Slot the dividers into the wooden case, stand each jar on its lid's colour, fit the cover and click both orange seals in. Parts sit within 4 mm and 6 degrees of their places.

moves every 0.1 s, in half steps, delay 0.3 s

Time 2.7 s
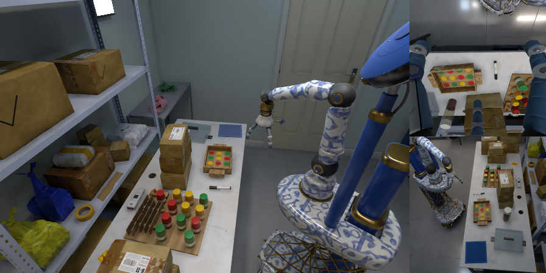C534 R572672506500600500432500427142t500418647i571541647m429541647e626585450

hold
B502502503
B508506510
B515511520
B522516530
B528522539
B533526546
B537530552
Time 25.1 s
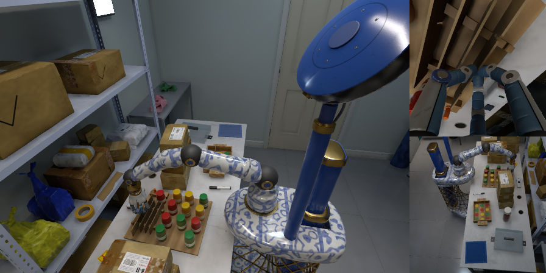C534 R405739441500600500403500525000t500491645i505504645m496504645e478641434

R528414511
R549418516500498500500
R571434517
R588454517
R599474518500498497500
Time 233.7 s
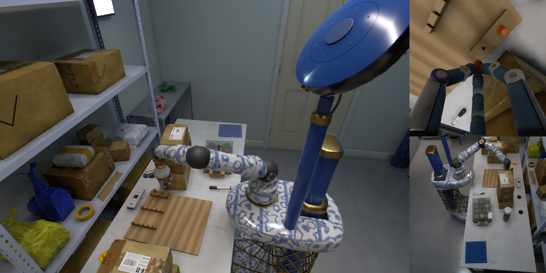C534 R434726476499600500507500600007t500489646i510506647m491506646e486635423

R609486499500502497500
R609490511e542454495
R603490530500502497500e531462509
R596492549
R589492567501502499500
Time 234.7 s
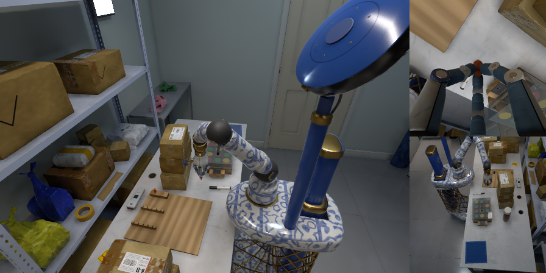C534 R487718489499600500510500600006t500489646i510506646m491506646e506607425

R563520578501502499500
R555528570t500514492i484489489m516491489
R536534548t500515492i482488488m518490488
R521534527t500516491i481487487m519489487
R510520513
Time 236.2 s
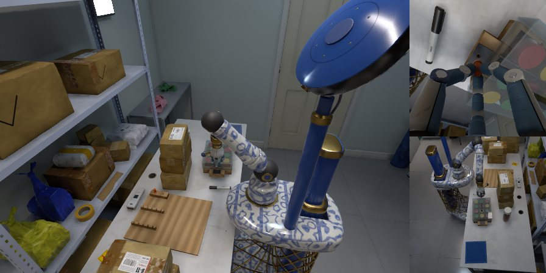C534 R509728516501600505512495599007t500488646i511506647m491506646e501611453

R500510500
R500512500
R500510500
R500508500
R500510500
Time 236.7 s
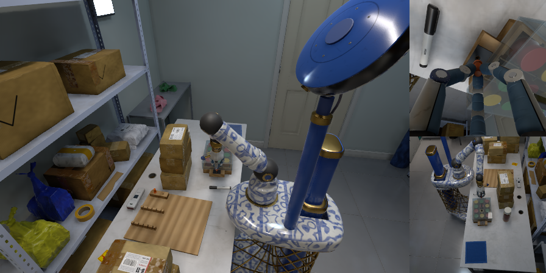C534 R509731516502599512512488599007t500488646i511506647m491506646e500612450

R500510500
R500508500
R500506500
hold
hold
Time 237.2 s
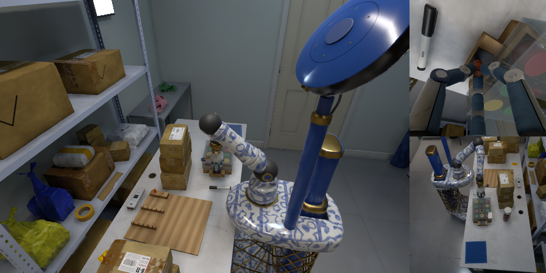C534 R509734516502599512512488599007t500488646i511506647m491506646e499613452

Rt500511494i487491492m511493493
Rt500505498i494496497m505497497
Rt500499500i501500500m499500500
Rt500499500m499500500
Rt500498500i501501500m499501500
Ri502501500m499501500
Rt500497500i503502500m497502500
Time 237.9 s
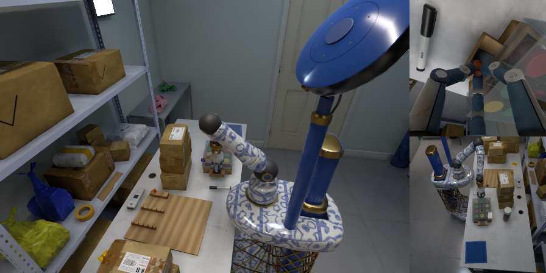C534 R509734516501599512512488599009t500487647i511506647m490506646e499614452

Rt500491500i508504500m492505500
Ri507504500m492505500
Rm494503500
hold
hold
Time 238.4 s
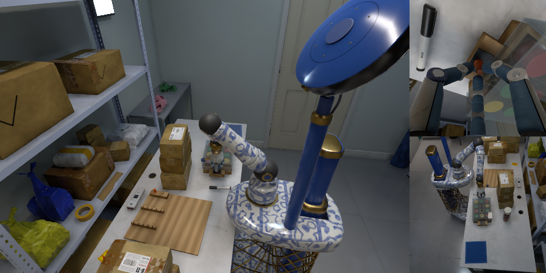C534 R509734516501599512512488599018t500483647i515509647m486508647e499614452

R501498499i500500499
R500490500
R501480501
R501480501
R501486504
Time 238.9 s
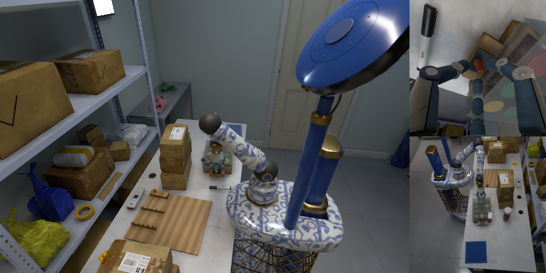C534 R509734516501599512512488599030t500477647i520511647m480511647e499614452

R500492503
hold
R500498500
hold
R500500500501500499500
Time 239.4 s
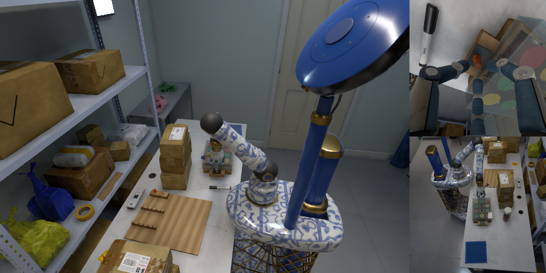C534 R509730516501599511512488599030t500477647i520511646m480512647e500612451

R490506499500500492500
R477512494497502480500
R473512493497502475500
R476508493497502475500
R484508496497502483500
R493512499
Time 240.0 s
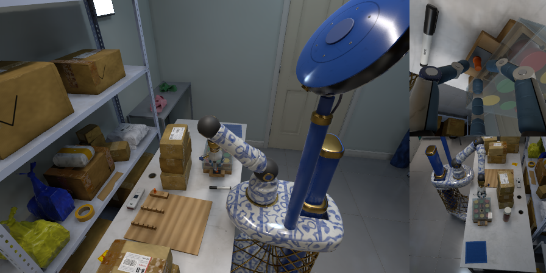C534 R507731516509599511512488599030t500477647i520511646m480511647e495617447

R499514501
R501512501
R500514500
R500518500
R499522499m499501502
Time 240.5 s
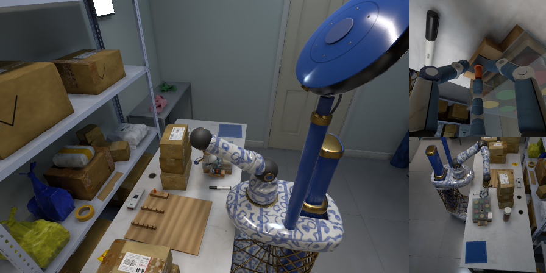C534 R504734515522597509511488599030t500477647i520511646m480511646e488626443

R499522499
R499522499m499501504
Rm499501505
hold
Rm499502506
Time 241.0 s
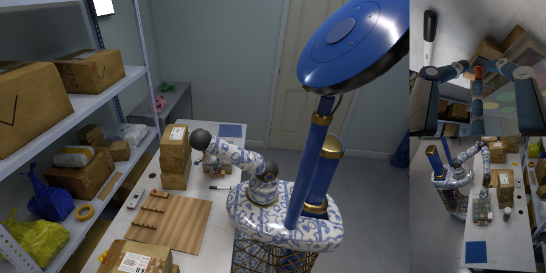C534 R504735515523597510511487599030t500477647i520511646m480511643e488627443

Rm499502506
R500508500m499502506
R500488500m499502506e507488499
R499464496
R499438487499502504500m500500501
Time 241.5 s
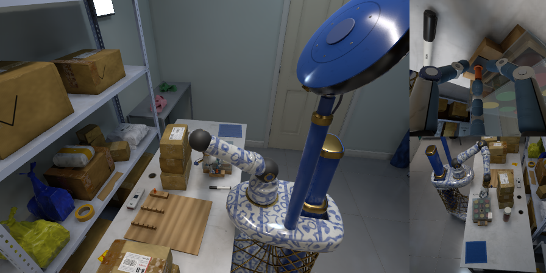C534 R504735515523597510511487598031t500477647i520511646m479512645e487627442

R493436465501508504500m501499497
R483448438501512504500
R474464416500514506500m501499497
R467478406500516506500e529488415
R454488408500516506500e523502418
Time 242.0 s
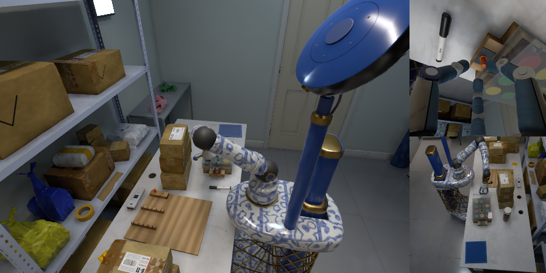C534 R502723509520597509515487598031t500477647i520511646m479512648e492621436

R441492415500516506500e520508429
R430496426497516506500e513514445
R420500433497516506500e504520456
R411500444499516507500e496524467
R406500456499516507500e487528482
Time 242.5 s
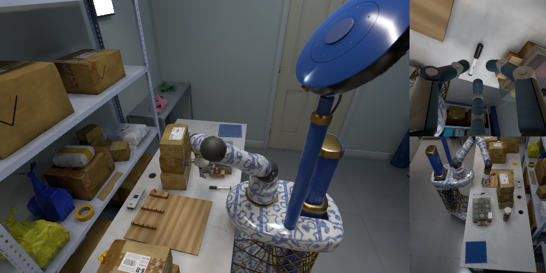C534 R490717485516598508530488595030t500477647i520511646m480512646e500617413

R401502471499514507500e479532498
R397502484499514507500e470534513
R395502494499516507500e463536522
R394504501497516508500e460538531
R394506506497514508500e460540539
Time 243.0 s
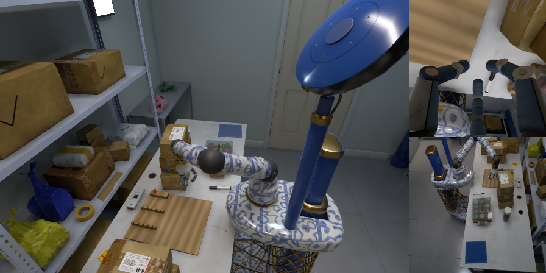C534 R464718473512599505544490589030t500477647i520511646m480512646e498625405

R394508509499514510500e462540546
R397512515499516510500e462546552
R398520519497516508500
R411532526497514508500
R426544534499514510500
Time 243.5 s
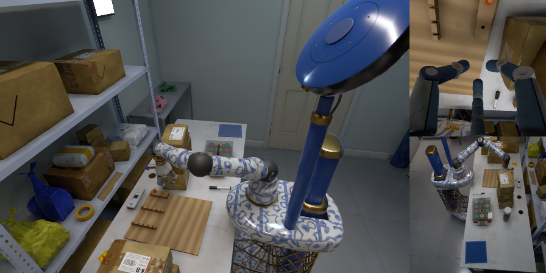C534 R435719473507600503558494582030t500477647i520511646m480512646e488636414

R452548531499512510500
R474544522499508507500
R490528515
hold
hold
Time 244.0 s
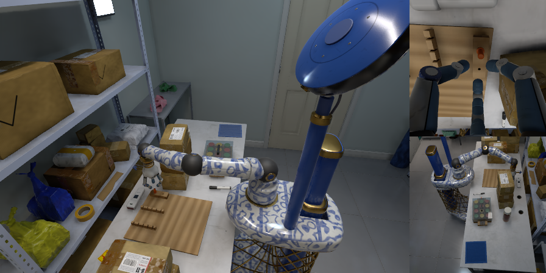C534 R416729479502600501568499573030t500477647i520511646m480512646e479650430

hold
R501510501
R501522501
R501530501
R501530501
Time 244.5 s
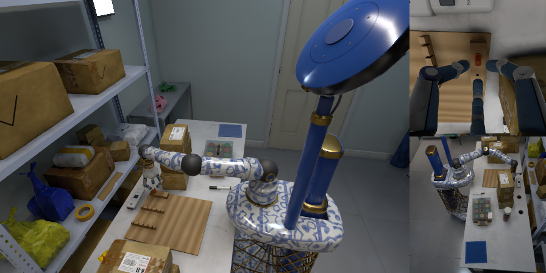C534 R415732481500600501568499573030t500477647i520511646m480512646e478652432

R501524501
R500516500e497516497
R500508500
hold
hold
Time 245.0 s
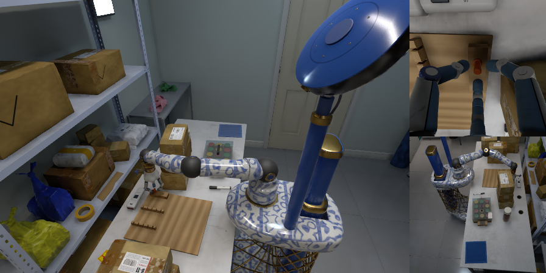C534 R415739481500600501568499573030t500477647i520511646m480512646e478656432

hold
Rt500506499i496498500m504498500
hold
Rm504498500
Rt500504500i496498500m504497500
Rt500504500i496498500m504497500
Ri496498500m504497500
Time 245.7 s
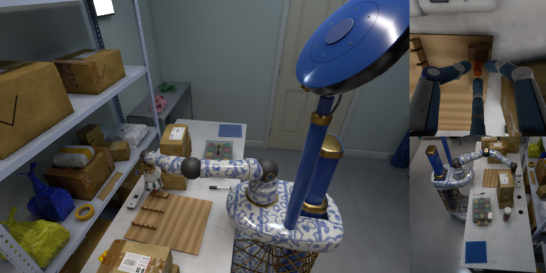C534 R415739481500600501568499573024t500481646i518510646m482510646e477657432

Rt500504500i496498500m504498500
Rt500504500i496498500m504498500
Ri496498500m504498500
Rt500502499i497498498m503498498
Rt500507496i489494493m511494493
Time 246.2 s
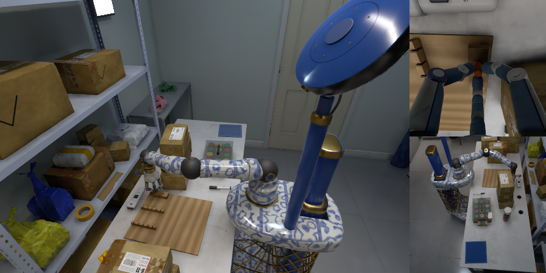C534 R415739481500600501568499573012t500486646i513508646m488507647e477657432

Rt500513492i482490488m518490488
R500488500t500515492i481489487m519489487
R500468500
R507448493500502500500
R517436477i482489488
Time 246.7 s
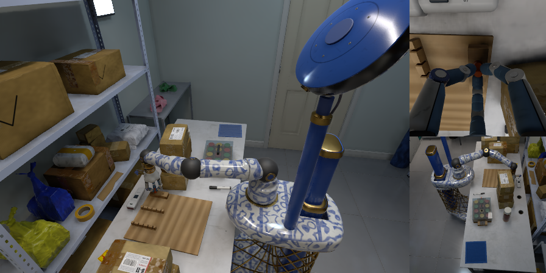C534 R415739481500600501568499573007t500489645i511507646m490505646e477657432

R537436466500504500500
R567444468500506500500e532440432
R589458474499506499500e540440430
R601472479500506497500e544442437
R606482485500506497500e546446447
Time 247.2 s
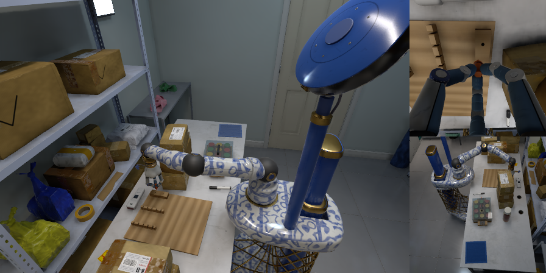C534 R421725476499600501570500571007t500489645i511507646m490505646e481646425

R610486489500506497500e546450455
R610488495500506497500m519491487e544456462
R610492498500506497500e543460469
R610492501500506497500e541460476
R610492503500506497500e540462483
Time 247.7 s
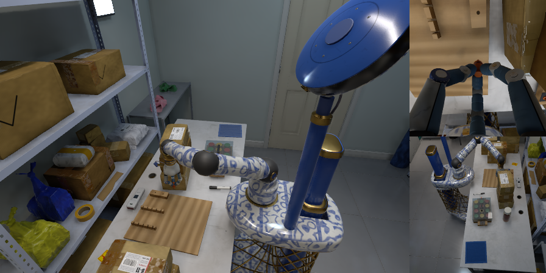C534 R450718471499600500574501567007t500489645i511507646m490505646e493630409

R609492513500506497500e534464495
R606492527500506497500e524468507
R593490549501506499500
R576490574501506499500
R559490591500506497500
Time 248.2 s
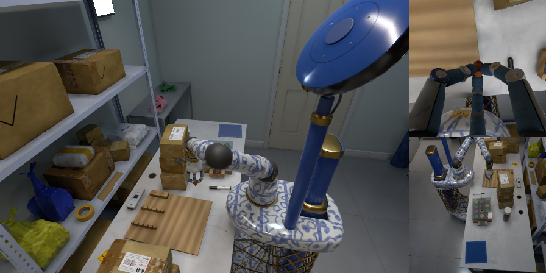C534 R480716472499600500578501563007t500489645i511506646m490505646e505618403

R543490601500506497500
R532490606501506499500e461510589
R525490608501506499500
R521490609501506499500
R521488609503506500500
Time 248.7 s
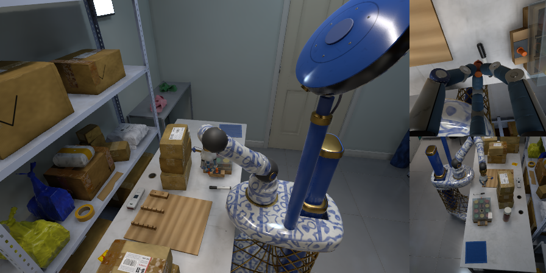C534 R497713494499600499581501558007t500489645i511506646m490505646e502612420

R519488608503508500500e483522590
R518488606e485528590
R516490608503506500500
R518490606503508500500
R521490606501506501500
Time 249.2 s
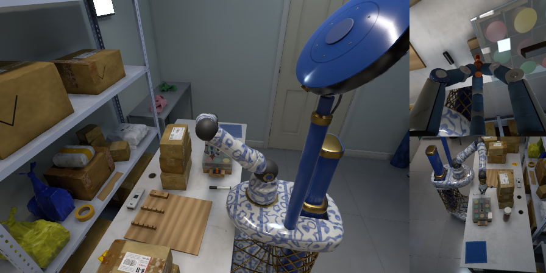C534 R503710524500600499585500553007t500489645i511506646m490505646e495617447

R521492606501506501500
R522492608501506501500e521540592
R523494606501506501500
R523500606503506500500t500514492i482488488m519492488
R523504606503506500500
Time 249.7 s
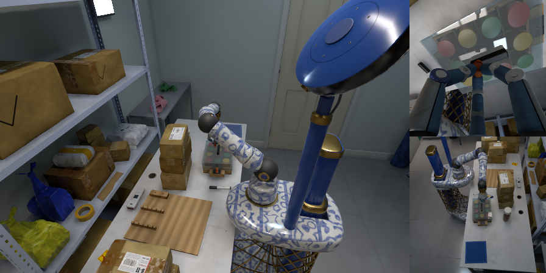C534 R508708554500600499588500548007t500489645i511506646m490505646e497625473

R523514603501506501500
R523528598503506503500
R522546579504506501500
R515566552504506501500
R508570528503504503500e515552527
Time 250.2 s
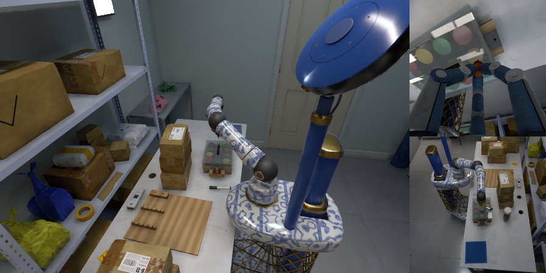C534 R516710583501600499591500542007t500489645i511506646m490506646e509639500

R503558511501502501500
R500536503
R499516499
R499504499
hold
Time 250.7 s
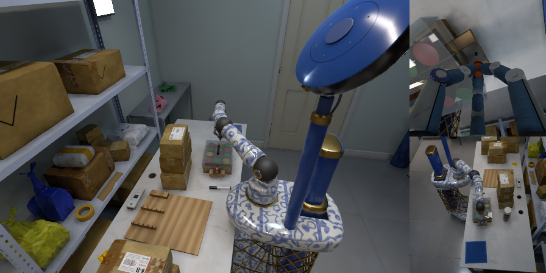C534 R519726593500600499592500539007t500489645i511506646m490506646e519654512

R500498500500502500500
hold
hold
R499502501499500501500
R499506501493500501500
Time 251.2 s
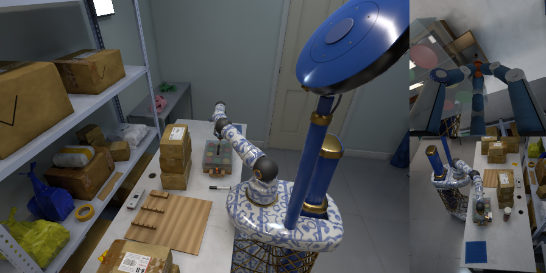C534 R519727593500600500592500538007t500489645i511506646m490506646e518654512

R499510501489500500500
R500512503487500501500
R501512501489500503500
R503512500491500503500
R501510499
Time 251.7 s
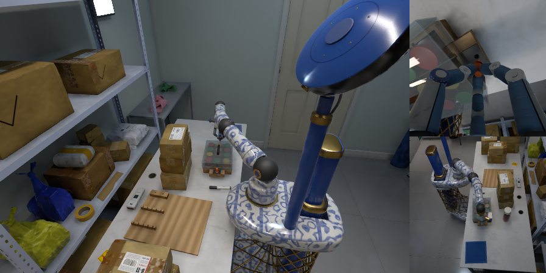C534 R519728593500600494592502538007t500489645i511506646m490506646e523658515

R499510499497500500500
R499508499
R501510501499500501500i482489488m518491489
R499510501
R500510500
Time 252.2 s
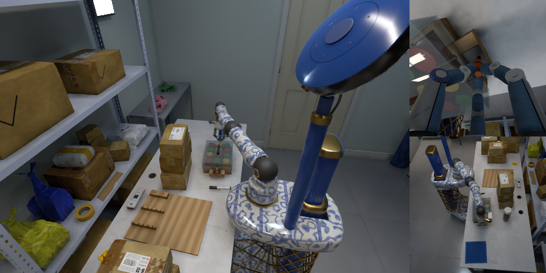C534 R519731593499599488592505538007t500489645i511506646m490506646e532665520

R500510500
R500506500
hold
hold
Rt500511494i485491491m515492491
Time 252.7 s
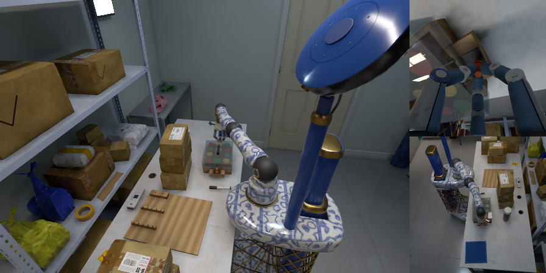C534 R519734593498599488592506538007t500489645i511506646m490506646e534667521

Rt500504498i494496497m506497497
Rt500499500i501500500m500501500
Rt500499500i501500500m499501500
Rt500499500i501501500m499501500
Rt500498499i501501499m498501499
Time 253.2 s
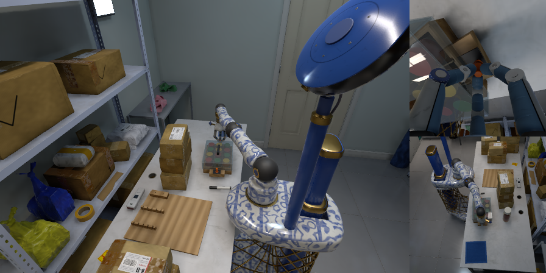C534 R519734593498599488592506538008t500489646i511507646m490506646e534667521

Rt500495500i504502500m495503500
Rt500491500i508504500m492504500
Rt500492501i506504501m493504501
hold
Ri502501500
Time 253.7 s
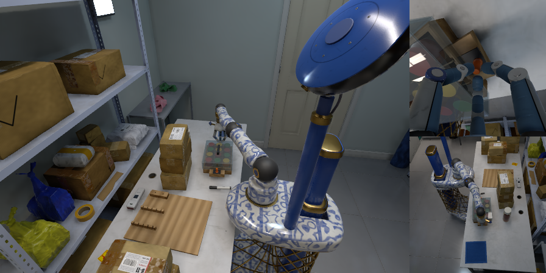C534 R519734593498599488592506538017t500484646i515509646m486508646e534667521

R500490500t500499500i501500500
R499478499m498501500
R500478497
R500484497m499500500
R499492499
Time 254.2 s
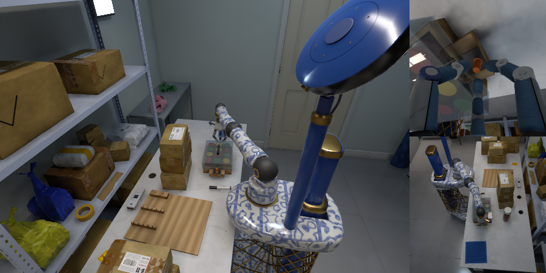C534 R519733593498599488592506538029t500477646i520512646m481511647e534667521

hold
hold
R513506501501500513500
R525514506504502524500
R528512506506502525500
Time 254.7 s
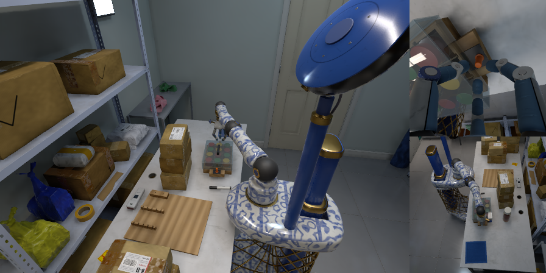C534 R519730593498599488592506538031t500477646i520512646m479512647e532664520

R525506506504502521500
R516508504503502514500
R504510501
R499512499
R500514500
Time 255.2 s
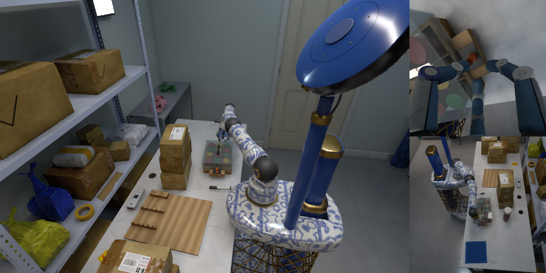C534 R524733594479597491590522537031t500477646i520512646m479512647e532659519

R501514501
R501518501t500500501
R500520500
R500522500
hold
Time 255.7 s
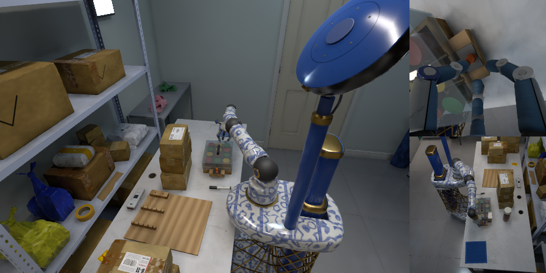C534 R524735594477597492590524537031t500476646i520512646m479512647e533659520

R501522501
hold
hold
R500510500t500501502
R500498500
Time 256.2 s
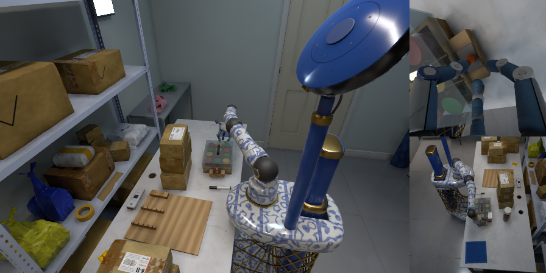C534 R524735594476597491589525537031t500476646i520512646m479512647e533660520

R499482499
R499462499
R500438500t500500499
R500430500e499474496
R501456499
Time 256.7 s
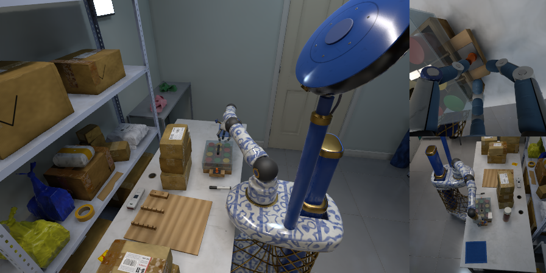C534 R524732594478597491590524537031t500477648i520512646m479512647e532658519

R499486499
hold
hold
R500484500501500496500t500497500i502501500m498501500
R500466500503500492500t500492500i507504500m494504500
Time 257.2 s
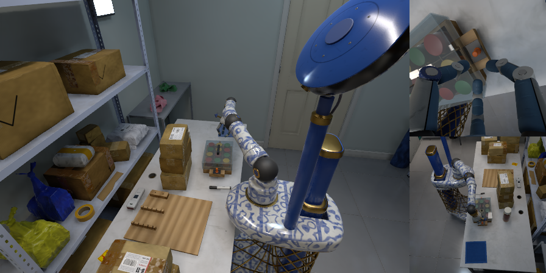C534 R524721594478597492590523537031t500477647i520511646m479512647e532653518

R499450499506500486500t500487500i512507500m489507500
R499438499507500482500t500484500i515509500m486509500
R497432497509500480500t500483500i516509500m484509500
R496434499507500482500
R497448500504500484500
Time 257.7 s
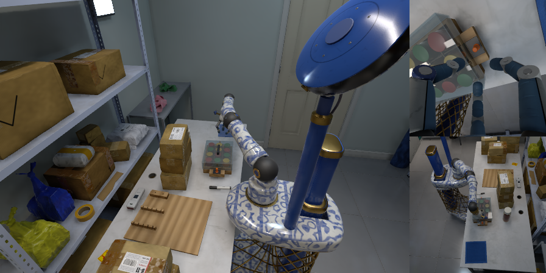C534 R524713594486599495592515538049t500467647i528516647m472516647e530649516

R500466500503500489500
R500482500
hold
hold
hold
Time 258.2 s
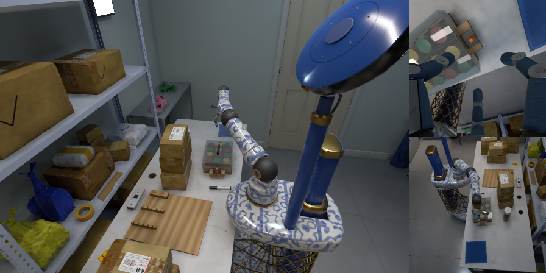C534 R524699594500600500593500538079t500453647i541524646m459524647e526643513

hold
hold
hold
hold
hold
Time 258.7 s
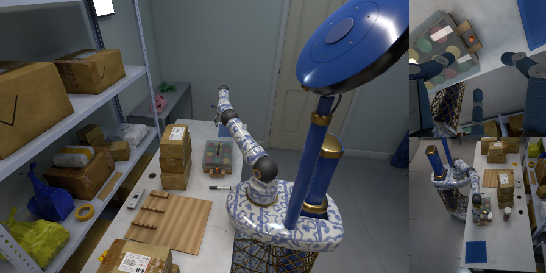C534 R524699594500600500593500538079t500453647i541524646m459524647e526643513

hold
hold
hold
hold
hold
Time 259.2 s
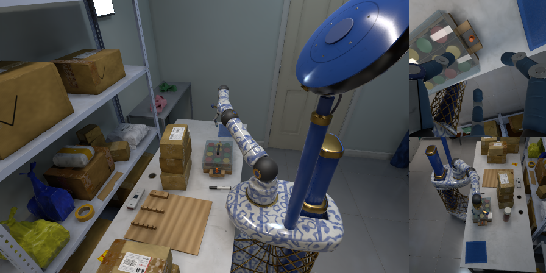C534 R524699594500600500593500538079t500453647i541524646m459524647e526643513

done
